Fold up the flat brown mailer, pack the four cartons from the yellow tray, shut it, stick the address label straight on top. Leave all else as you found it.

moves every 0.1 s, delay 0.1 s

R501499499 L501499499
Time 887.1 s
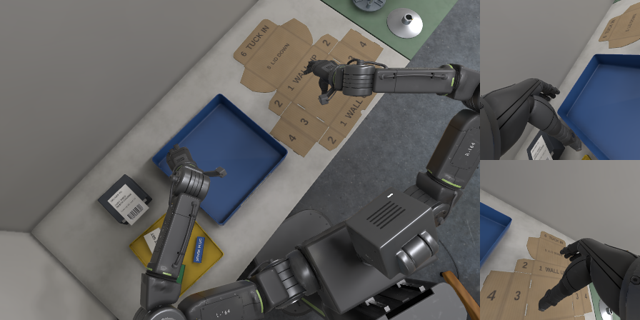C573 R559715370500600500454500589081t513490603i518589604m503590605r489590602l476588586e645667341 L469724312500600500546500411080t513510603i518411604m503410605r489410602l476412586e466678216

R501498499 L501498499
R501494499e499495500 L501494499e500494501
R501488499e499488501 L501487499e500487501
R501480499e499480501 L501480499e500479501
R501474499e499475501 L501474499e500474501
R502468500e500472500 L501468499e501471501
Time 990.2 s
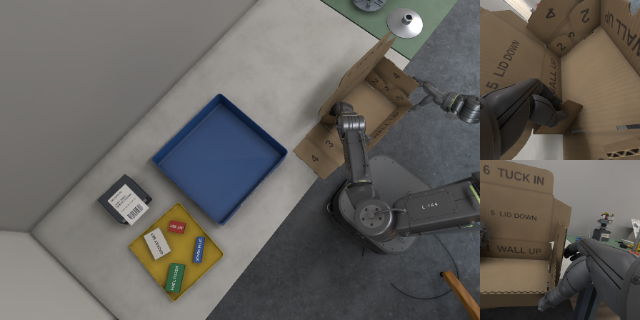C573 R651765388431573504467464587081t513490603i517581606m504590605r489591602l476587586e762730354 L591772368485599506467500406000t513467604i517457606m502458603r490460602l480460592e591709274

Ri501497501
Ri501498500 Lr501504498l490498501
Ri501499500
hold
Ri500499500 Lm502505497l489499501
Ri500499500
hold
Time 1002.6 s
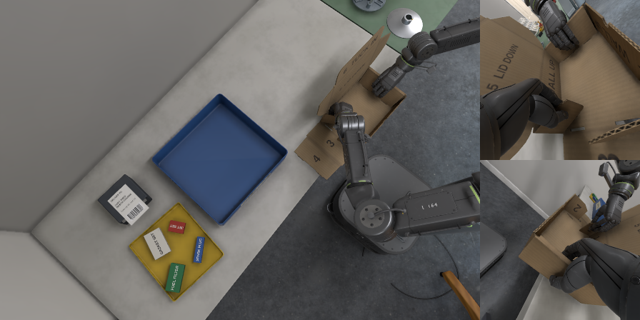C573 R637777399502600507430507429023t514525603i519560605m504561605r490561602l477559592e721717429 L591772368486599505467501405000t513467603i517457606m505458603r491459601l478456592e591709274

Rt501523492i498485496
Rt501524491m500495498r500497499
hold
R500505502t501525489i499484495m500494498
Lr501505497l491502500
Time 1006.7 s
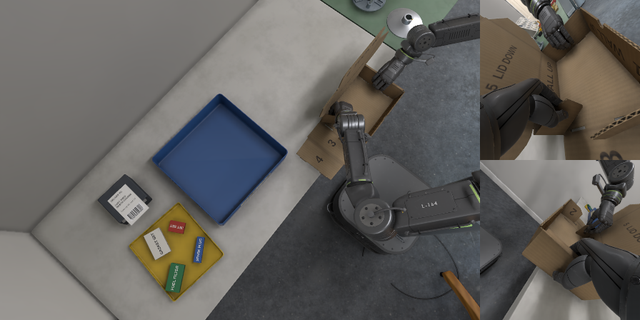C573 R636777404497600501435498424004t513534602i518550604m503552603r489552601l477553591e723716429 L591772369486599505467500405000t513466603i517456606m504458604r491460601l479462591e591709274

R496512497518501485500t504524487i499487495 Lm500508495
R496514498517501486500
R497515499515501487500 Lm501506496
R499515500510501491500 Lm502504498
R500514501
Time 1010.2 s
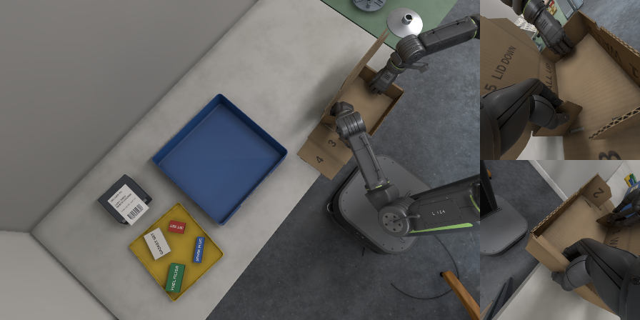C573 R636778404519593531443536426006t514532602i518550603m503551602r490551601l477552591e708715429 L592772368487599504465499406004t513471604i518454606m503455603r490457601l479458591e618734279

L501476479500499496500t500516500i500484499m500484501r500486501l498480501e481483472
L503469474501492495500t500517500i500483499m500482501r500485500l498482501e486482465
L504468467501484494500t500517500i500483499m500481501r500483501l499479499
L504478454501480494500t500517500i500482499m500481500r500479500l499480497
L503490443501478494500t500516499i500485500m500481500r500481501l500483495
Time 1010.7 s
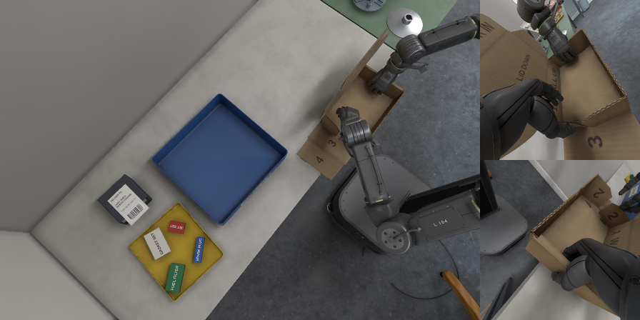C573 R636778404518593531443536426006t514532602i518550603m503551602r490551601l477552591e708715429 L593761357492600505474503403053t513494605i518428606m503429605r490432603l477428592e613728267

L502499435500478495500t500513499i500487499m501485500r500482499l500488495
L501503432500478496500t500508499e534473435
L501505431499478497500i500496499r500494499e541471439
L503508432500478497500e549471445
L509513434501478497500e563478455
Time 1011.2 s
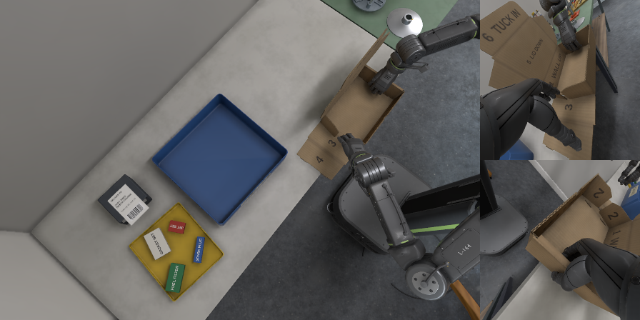C573 R636778404518593531443536426006t514532602i518550603m503551603r490551601l477552591e708715429 L595760330497600504506505400080t513510603i518411604m504411605r490410602l476413586e625719241

L515520437502477498500e577484466
L522528440502477500500e587487477
L525535445502477501500
L525544452503479502500
L521552463505482503500
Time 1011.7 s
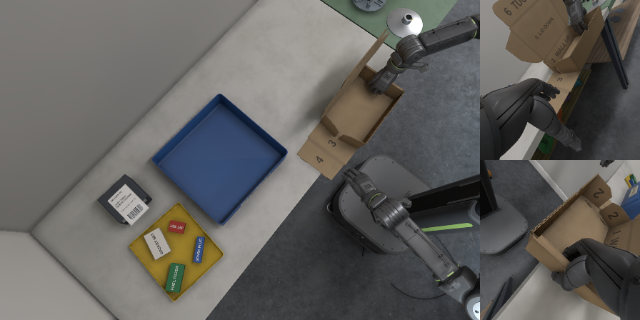C573 R636778404518593531443536426006t514532602i518550603m503551603r490551601l477552591e708715429 L603769305497600509538509408080t513510603i518411604m504411605r490410602l476412586e656711227

L514561478506488504500
L507563491506492504500
L501557499505496503500
L499545500504497503500
L498527500
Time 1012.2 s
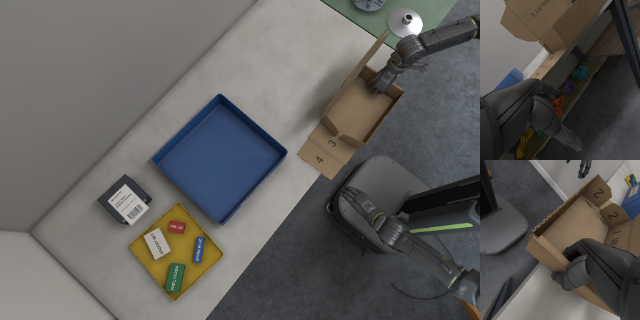C573 R636778404519593531443536426006t514532602i518550603m503551603r490551601l477552591e708715429 L608793299490598517550519416080t513510603i518411604m504411605r490410602l476412586e664711227

L498513499
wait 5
L498500501
hold
hold
hold
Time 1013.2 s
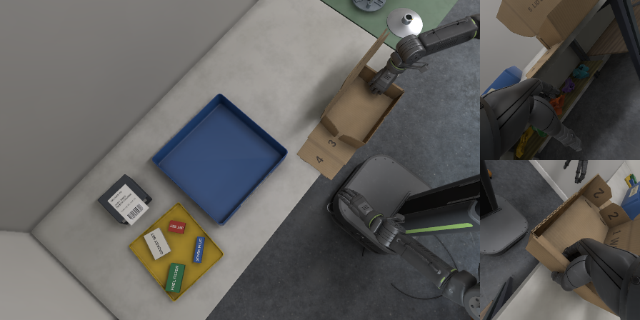C573 R636778404519593531443536426006t514532602i518550603m503551603r490551601l477552591e708715429 L607798298488598518551521417080t513510603i518411604m504411605r490410602l476412586e657712227

Lt501500500i500499500
Lt520488502i500492497m500495499r500499500
Lt543463495i502484491m500486497r499492497l499498499
Lt548438479i504471480m500470489r498486494l496494496
Lt524426464i504474479m500472487r496474484l493489491
Lt491437464i503485486m500481488r497480487l492489490
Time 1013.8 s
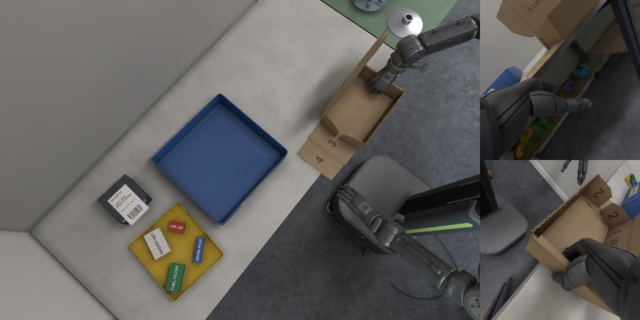C573 R636778404519593531443536426006t514532602i518550603m503551603r490551601l477552591e708715429 L607798298488598518551521417063t564464592i521390592m504387599r488398598l474409583e657712227

Lm500491492r498488491l494492491
Lt484484491i500497497m500494493r499495494
Lt494495497
L496501503t497498499r500500499l499497497
L490501508m500499499r500497496
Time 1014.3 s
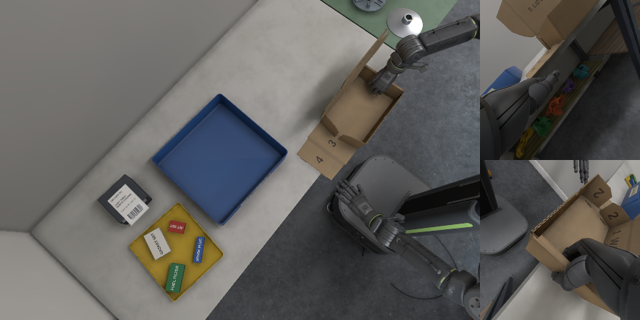C573 R636778404519593531443536426006t514532602i518550603m503551603r490551601l477552591e708715429 L607798298488598518551521417025t548414563i522380583m504372586r486382586l467400576e657712227

L484500514i501498498
L479500518l500498498e508522519
L478499519i500498498l500498498e506523520
L477497519l500498498e503521519
L480492516l499498498e501516515
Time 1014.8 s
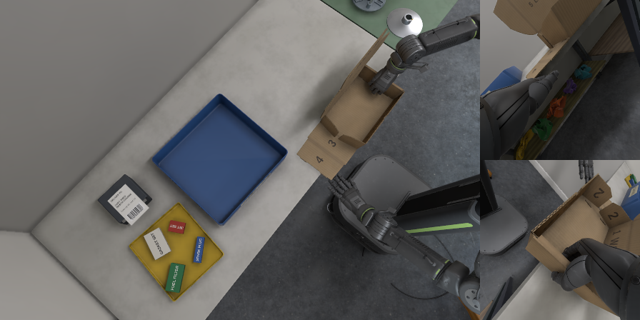C573 R636778404519593531443536426006t514532602i518550603m503551603r490551601l477552591e708715429 L600798304489598518551521417025t547413563i523378580m504371585r486381585l467397572e659718232

L485483510499501499500e502507507
L491476505499502499500m500500501e502498499
L495474501498503499500l500499499
L496476500498504499500m500500499
L496479501498505499500m500499498
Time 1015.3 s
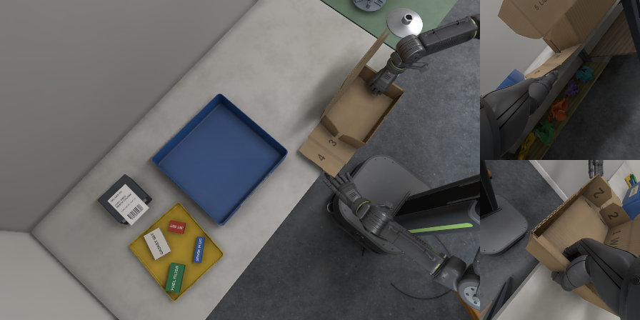C573 R636778404519593531443536426006t514532602i518550603m503551603r490551601l477552591e708715429 L596790307490598516549519415025t547413563i522379581m504372587r486381585l466396570e659721235

L496481501497506499500i500501500m500499499
L496482501497507498500m500499499
L496484501498506498500
L497489501499504499500i501498497r500501500
Lm500498498r499498497
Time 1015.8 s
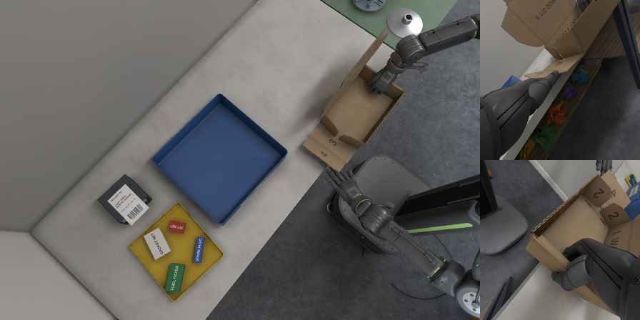C573 R636778404519593531443536426006t514532602i518550603m503551603r490551601l477552591e708715429 L595782307493599513542515410023t547413563i522382585m504372587r486381585l466395570e655717231

Li501497496
Li501497495m500499498
Li501496494
Li501496494m500501500r500497496
L501508498i501496494
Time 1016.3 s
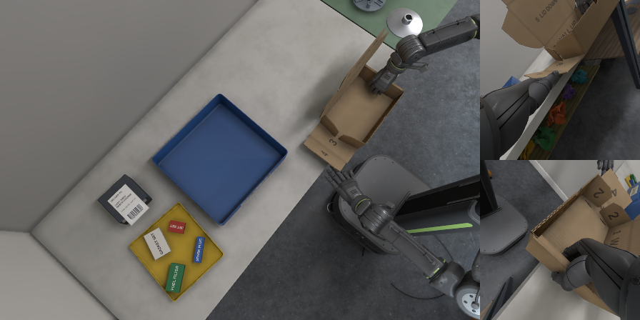C573 R636778404519593531443536426006t514532602i518550603m503551603r490551601l477552591e708715429 L595781307493599513541515410024t547413563i522382584m503371585r485381586l466395570e654716231

L504518494501501500500i501496493
L515523485500502500500i501496493
L526520477498504499500i500498497m501499500
L529499477495507498500
L523473486492511497500e505474482
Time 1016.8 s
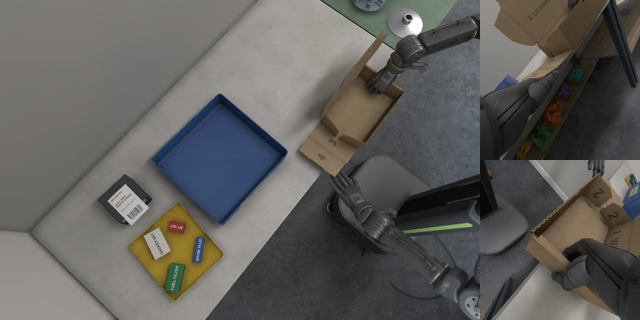C573 R636778404519593531443536426006t514532602i518550603m503551603r490551601l477552591e708715429 L600788301494599513539514409025t547413563i523380582m504371586r485381585l466395570e654713228

L506456504489515497500i500499498e487482488
L488454521488518497500i500499498
L473459534488520497500
L463465542489520498500
R502512501504500496500 L458474546490520498500
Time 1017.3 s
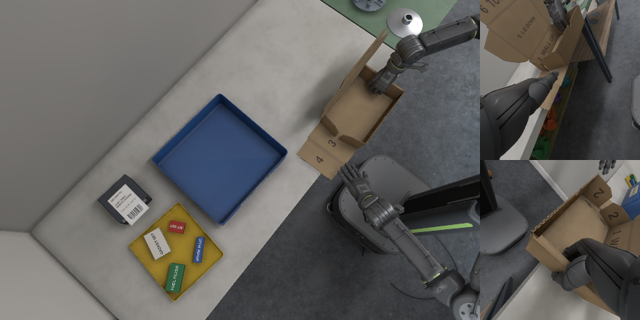C573 R636778404519593531443536426006t514532602i518550603m503551603r490551601l477552591e708715429 L600771306499600499516499401024t547413563i523381584m504371586r485381585l466395570e645707225

L456483549492520499500r500501500e424512543
L455490552494519500500r500498497e437520553
L455495554495519500500e449525561
L466506548497516500500
L481519539498511501500
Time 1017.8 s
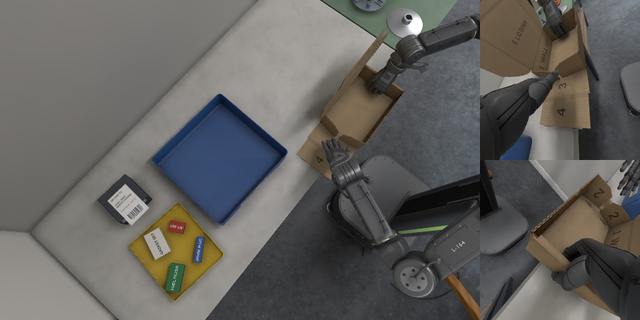C573 R636778404519593531443536426006t514532602i518550603m503551603r490551601l477552591e708715429 L582766326498599487488487402024t547413563i522381584m504371586r486381586l466395570e614713243

L501522529
L516515522500501501500
L524506520501499500500
L526502521501497500500
L523501525501496500500
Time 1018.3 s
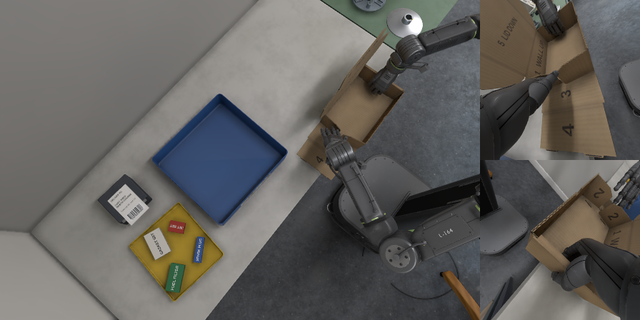C573 R636778404519593531443536426006t514532602i518550603m503551603r490551601l477552591e708715429 L584772338497599486481486403024t547413563i522381584m504371586r486381586l466395570e611721256

L519501529500496500500
L513501531501495500500
L508503532503493500500
L503503529505492499500m500501500
L500504526505491499500
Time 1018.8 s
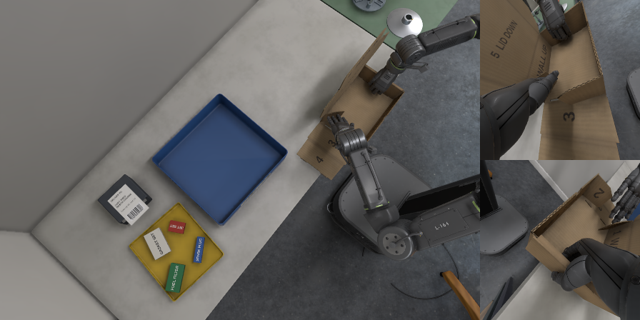C573 R636778404519593531443536426006t514532602i518550603m503551603r490551601l477552591e708715429 L591772350498599488489487401024t547413563i522381584m504372587r486381586l466395570e613726263

L499503518m500499499r499497496
L498502510501496500500r499497496l499500500
Ll499500499
hold
L499499492499502500500l498500499
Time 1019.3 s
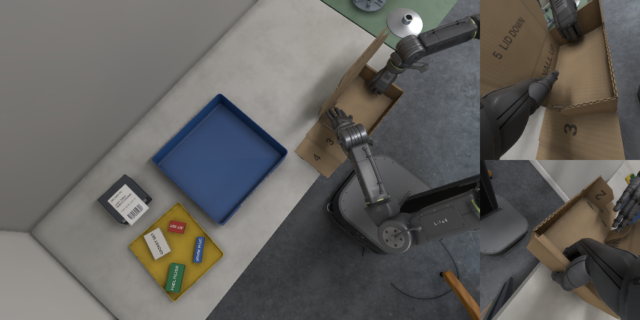C573 R636778404519593531443536426006t514532602i518550603m503551603r490551601l477552591e708715429 L591773355499600491497491400024t547413563i522381584m504371586r485381585l468397572e615730268

L500496479498505500500
L495489464496507500500r500497496
L488482454495508500500r499497495
L482474450497505500500r500497496e481461456
L481470451499500500500e485456453
